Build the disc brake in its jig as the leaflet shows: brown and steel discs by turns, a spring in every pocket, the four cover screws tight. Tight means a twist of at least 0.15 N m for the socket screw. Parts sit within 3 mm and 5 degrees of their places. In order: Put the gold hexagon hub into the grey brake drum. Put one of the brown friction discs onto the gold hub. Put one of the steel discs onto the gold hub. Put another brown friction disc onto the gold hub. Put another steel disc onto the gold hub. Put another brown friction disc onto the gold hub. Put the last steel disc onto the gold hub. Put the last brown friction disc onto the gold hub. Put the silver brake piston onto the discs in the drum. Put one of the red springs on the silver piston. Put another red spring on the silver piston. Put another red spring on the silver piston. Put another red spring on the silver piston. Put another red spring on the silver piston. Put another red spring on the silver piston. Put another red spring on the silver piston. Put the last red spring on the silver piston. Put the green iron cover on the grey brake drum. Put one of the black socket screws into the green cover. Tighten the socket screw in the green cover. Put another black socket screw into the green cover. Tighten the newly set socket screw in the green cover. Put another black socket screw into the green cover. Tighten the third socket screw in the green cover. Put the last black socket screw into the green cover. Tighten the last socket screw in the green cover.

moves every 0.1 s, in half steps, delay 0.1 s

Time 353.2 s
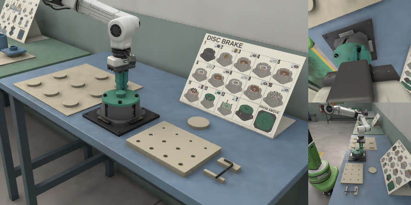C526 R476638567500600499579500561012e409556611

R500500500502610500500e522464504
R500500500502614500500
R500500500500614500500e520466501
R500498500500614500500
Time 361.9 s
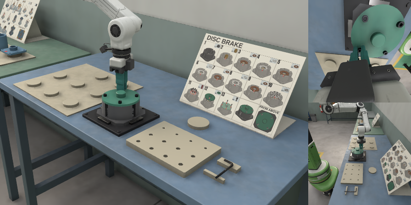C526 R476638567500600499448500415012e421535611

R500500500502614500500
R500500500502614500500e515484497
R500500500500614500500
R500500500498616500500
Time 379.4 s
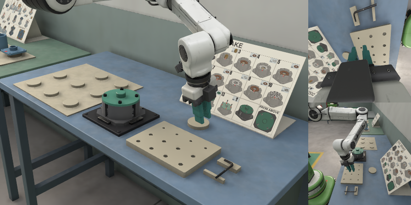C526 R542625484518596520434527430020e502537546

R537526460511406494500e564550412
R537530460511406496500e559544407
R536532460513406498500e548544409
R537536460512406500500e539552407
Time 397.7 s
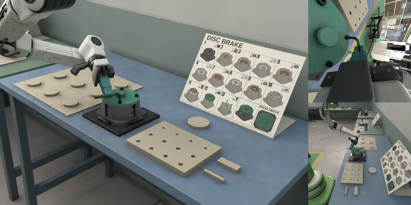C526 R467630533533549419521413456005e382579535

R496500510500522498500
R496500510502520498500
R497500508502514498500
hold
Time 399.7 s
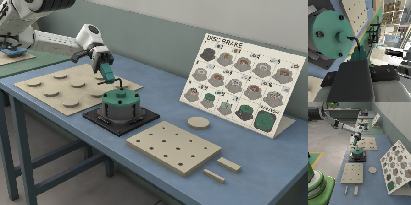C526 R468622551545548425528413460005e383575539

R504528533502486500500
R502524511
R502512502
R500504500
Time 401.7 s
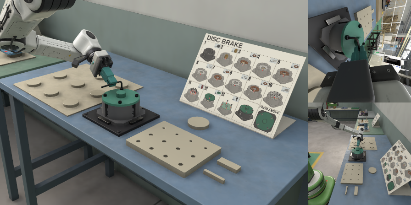C526 R469630560552548430532413464005e387578540

hold
R498498502500506500500
R497498504500512500500
R495500505500518500500
R495500505500522500500
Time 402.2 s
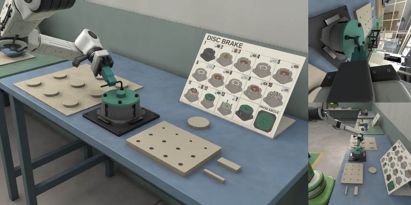C526 R468630561548548427530412462005e389578542

R495500507502522500500
R495500507502522500500e531482532
R494500509500522500500
R494500509500520500500
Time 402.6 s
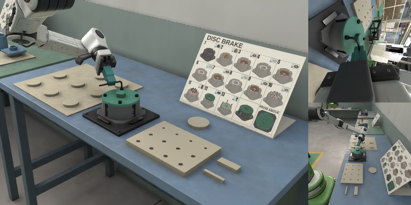C526 R467630562536548420524412458005e395575548

R497500508502514500500
hold
hold
R500500500502492498500
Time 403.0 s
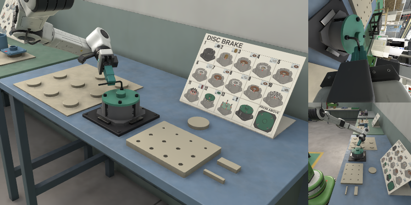C526 R467630562529548417521412456005e399573551

R503500496502486498500
R503500496502482500500
R503498496500484500500
R502496498
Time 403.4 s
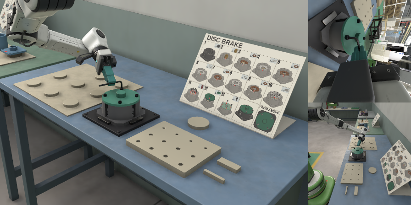C526 R467630562537549421525413458005e396575548

R500492500
R500490500
R502486498
R507476493500498500500e488488500
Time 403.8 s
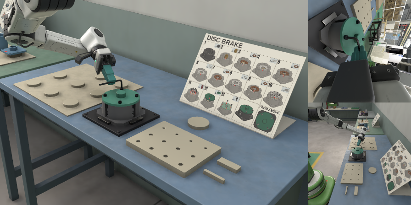C526 R467628562539549422525413458005e394575547

R515466482502498500500
R536472460511496506500
R560484437524494514500e475484492
R572490423529492517500e486478502
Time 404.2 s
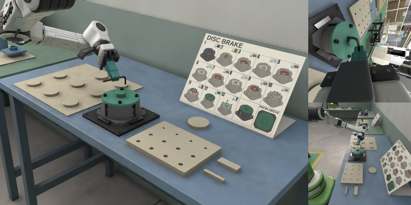C526 R473623555539554426529416454005e390573546

R575496422529492517500e498476512
R575498422529492517500
R575498422531492520500
R575498420531494520500
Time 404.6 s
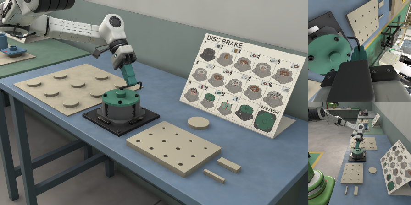C526 R489622539534574442543433439005e390568549

R575500420529494519500e587462562
R575498422527492519500e614454567
R575498422527492519500e642458561
R577498422529492521500
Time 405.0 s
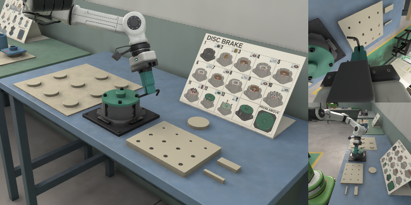C526 R505622522524589461554455429005e407560561

R575498422529492521500
R575498422526492523500
R575498420526492523500e706478483
R577498420526492523500e704478459
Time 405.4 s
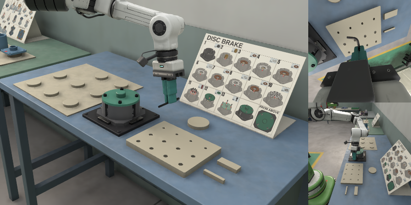C526 R521622506509598481564479426005e446554568

R575498420526494523500e694480435
R575498420526494523500e680484414
R573500419526494523500e665488395
R575508422526494523500e644494383
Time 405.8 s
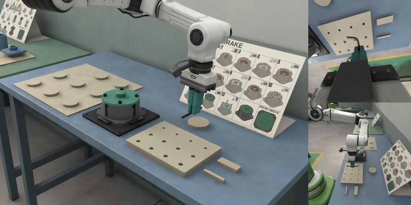C526 R537622489493600501569506427005e487550556

R572518423524494525500e626504370
R565538428524494525500e605518362
R558558435524494525500e584530358
R545576451524496525500e564542357
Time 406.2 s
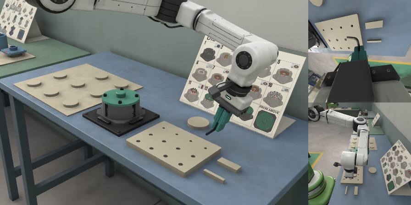C526 R552628473473595518568532434005e515550529

R533588465523500522500
R518590481514500515500
R507586493
R502566500
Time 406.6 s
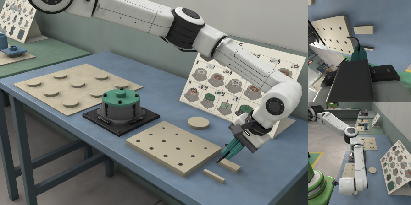C526 R558645467460587529564550441005e524561501

R500546500
R500530500
R500524502
R500514500
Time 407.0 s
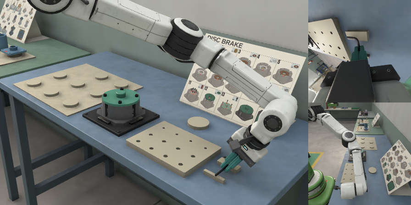C526 R558655467460587529564549440005e523567496

R500508500
hold
R500502500
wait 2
R500502500500500498515
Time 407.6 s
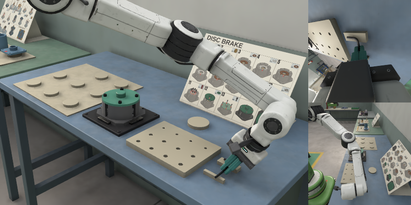C526 R558656467460587529564549440005e523568494

hold
hold
hold
hold
hold
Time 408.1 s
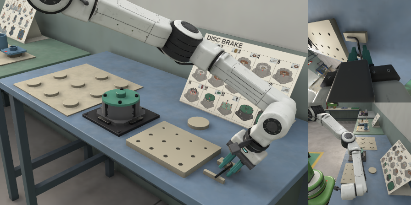C526 R558657467461587529564549440020e523568495

R502492498
R509478493
R509458493497500495500e509470520
R502442500489500484500e499456575
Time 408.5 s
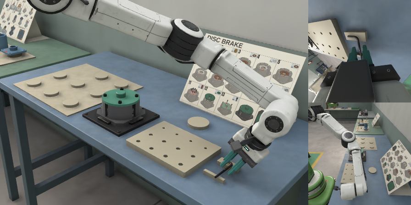C526 R559654466461588529564548440020e523567494

R490424512482498475500e483448619
R478408521478498474500e466446634
R473398526478498474500e455444630
R470398529479500472500e446446621
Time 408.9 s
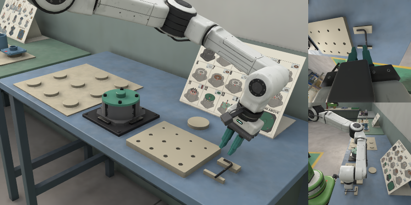C526 R557637468477596517571528436020e520557515

R475410526479500472500e444456602
R480432519480498474500
R488458512483498479500
R495480505
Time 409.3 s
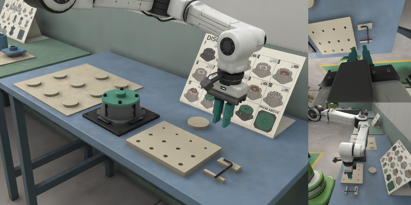C526 R552620473497600502575504434020e509548537

R498494500496500497500
hold
hold
hold
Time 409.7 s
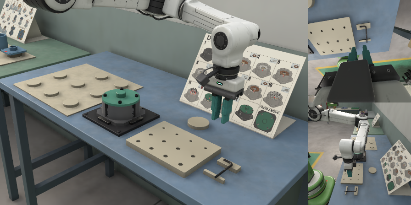C526 R551619474500600499575499434020e505548541

R500500500
hold
hold
hold
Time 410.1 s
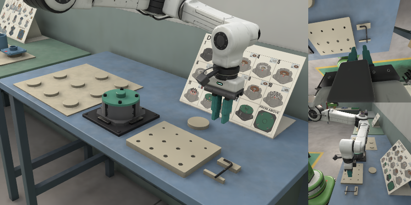C526 R551619474500600500575500434020e505548541

hold
hold
hold
hold
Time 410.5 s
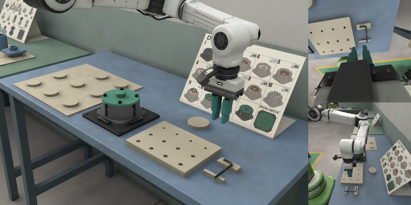C526 R551619474500600500575500434020e505548541

done
